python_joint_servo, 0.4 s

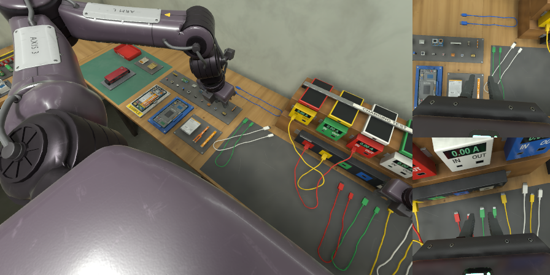R joints 87 60 -106 98 -56 -18 131, 555 -311 906, 36 -4 -93, -11 -99 0, 29. L joints 112 69 -114 124 -69 -12 139, 471 271 1014, 36 -2 -93, -5 -100 1, 28. Torso joints 777. Base. Camera 108 42 1472, 40 33 -85, 63 -78 0
right.servo_j([1.521, 1.039, -1.846, 1.702, -0.973, -0.318, 2.278])
right.gripper.move(0.029)
left.servo_j([1.950, 1.212, -1.989, 2.156, -1.200, -0.210, 2.429])
left.gripper.move(0.028)
torso.move(0.777)
base.move(0.000, 0.000, 0.000)

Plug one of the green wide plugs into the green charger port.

right.servo_j([1.508, 1.043, -1.850, 1.697, -0.955, -0.322, 2.266])
left.servo_j([1.950, 1.212, -1.989, 2.157, -1.200, -0.210, 2.430])
